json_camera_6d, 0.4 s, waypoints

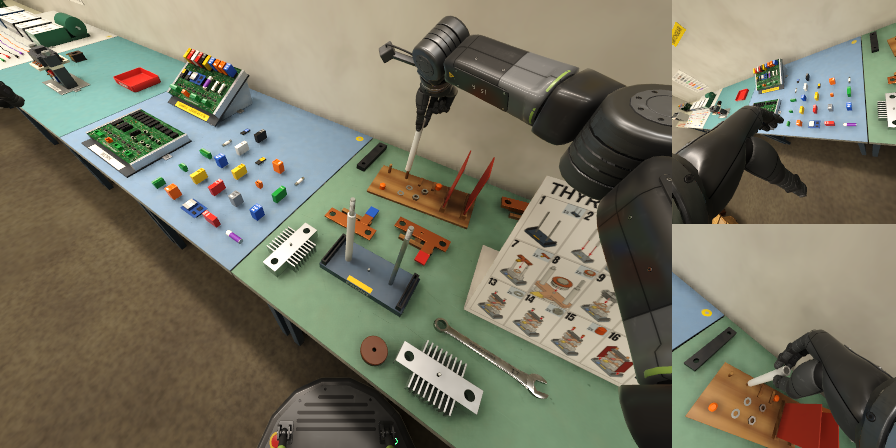R 214 -254 663, 0 61 79, 48 -69 54, 7, tips 15 34 125, 24 56 125, 6 57 126, -9 40 59, -21 40 54. L -405 -110 290, 0 61 79, 0 79 -61, 96, tips 15 12 123, 21 -106 124, 4 -106 125, -13 -107 122, -28 -104 102. Base. Head 0 48. Camera 560, 0 -62 -79
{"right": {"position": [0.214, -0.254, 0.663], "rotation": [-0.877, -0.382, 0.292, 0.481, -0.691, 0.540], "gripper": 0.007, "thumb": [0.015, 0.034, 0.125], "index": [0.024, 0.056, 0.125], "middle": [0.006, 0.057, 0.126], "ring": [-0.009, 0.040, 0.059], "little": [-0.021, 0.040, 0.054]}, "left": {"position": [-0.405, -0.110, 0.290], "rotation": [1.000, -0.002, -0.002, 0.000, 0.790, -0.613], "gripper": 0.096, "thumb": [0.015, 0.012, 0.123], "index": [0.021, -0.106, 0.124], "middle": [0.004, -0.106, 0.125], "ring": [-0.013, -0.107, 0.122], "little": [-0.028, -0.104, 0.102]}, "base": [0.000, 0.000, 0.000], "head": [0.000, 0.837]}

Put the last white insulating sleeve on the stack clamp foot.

{"right": {"position": [0.213, -0.271, 0.641], "rotation": [-0.877, -0.382, 0.293, 0.481, -0.691, 0.540], "gripper": 0.000, "thumb": [0.016, 0.048, 0.120], "index": [0.022, 0.050, 0.123], "middle": [0.006, 0.050, 0.122], "ring": [-0.010, 0.041, 0.057], "little": [-0.021, 0.040, 0.053]}, "left": {"position": [-0.406, -0.110, 0.290], "rotation": [1.000, -0.001, -0.001, 0.000, 0.791, -0.612], "gripper": 0.096, "thumb": [0.015, 0.012, 0.123], "index": [0.021, -0.106, 0.124], "middle": [0.004, -0.106, 0.125], "ring": [-0.013, -0.107, 0.122], "little": [-0.028, -0.104, 0.102]}, "base": [0.000, 0.000, 0.000], "head": [0.002, 0.837]}
